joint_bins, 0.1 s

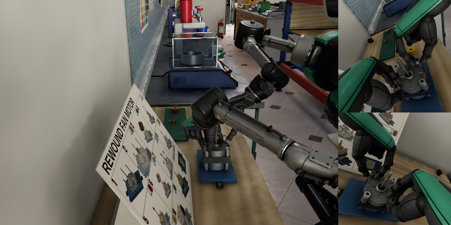R joints 116 35 -103 133 54 -88 119, 433 -28 952, 15 14 -98, 96 -26 11, 11, tips 14 34 124, 24 59 126, 6 61 126, -10 43 56, -22 42 51. L joints 87 44 -74 98 107 -62 -23, 494 33 951, -14 -15 -98, -28 95 -10, 12, tips 16 -34 124, 25 -59 126, 6 -62 126, -10 -42 56, -22 -42 51. Torso joints 212. Base. Camera 573 762 1363, 3 -92 -39, -100 -2 -3

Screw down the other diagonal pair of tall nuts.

129 144 124 132 121 157 90 51 129 129 128 128 128 128 128 128 128 128 128 128 127 129 129 135 132 121 141 101 131 182 41 128 128 128 128 128 128 128 128 128 128 128 128 128 128 128 128 128 128 128
